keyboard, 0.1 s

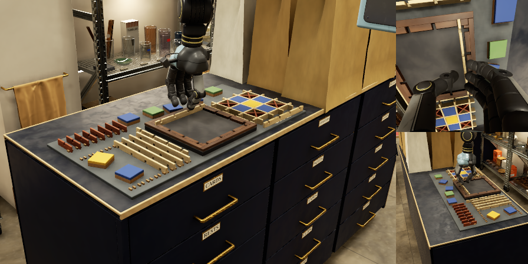R -21 492 1273, -6 100 8, -58 -10 81, 14, tips 0 -20 176, 30 17 178, 0 17 178, -30 17 178. Base. Camera 574, 1 42 91, 100 -2 0

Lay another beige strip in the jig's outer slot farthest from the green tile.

> d13 w2 e7
